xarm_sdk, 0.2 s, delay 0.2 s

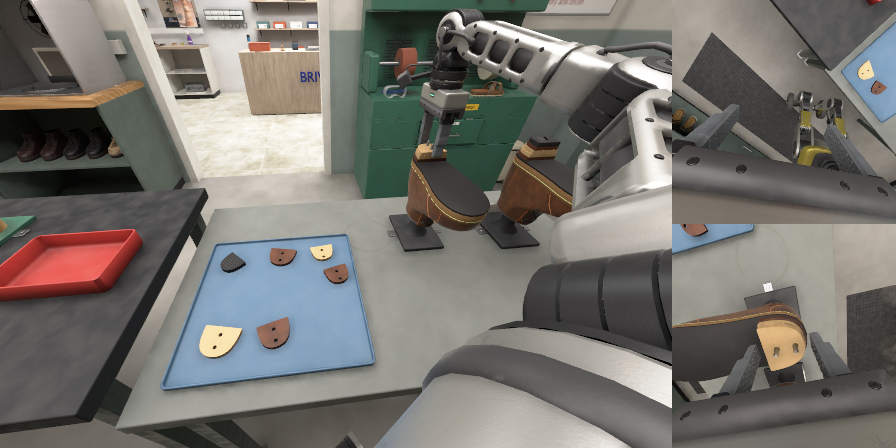R 410 -566 1025, 0 0 -100, 86 -51 -1, 65. L 313 323 1198, 0 0 -100, 0 -100 0, 110. Base. Head -38 40. Camera 107 -52 1247, 61 -47 -64, -61 -79 0
right.set_servo_cartesian([410.5, -565.8, 1025.0, -179.7, -0.1, 59.2])
right.set_gripper_position(501)
left.set_servo_cartesian([313.0, 323.4, 1198.3, 180.0, 0.0, 0.0])
left.set_gripper_position(850)
base.move(0.0, 0.0, 0.0)
head.move(-37.7, 39.8)

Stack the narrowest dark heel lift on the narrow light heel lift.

right.set_servo_cartesian([409.7, -550.4, 1061.2, -179.8, -0.2, 59.5])
base.move(-0.2, 0.0, 0.0)
head.move(-37.7, 39.7)
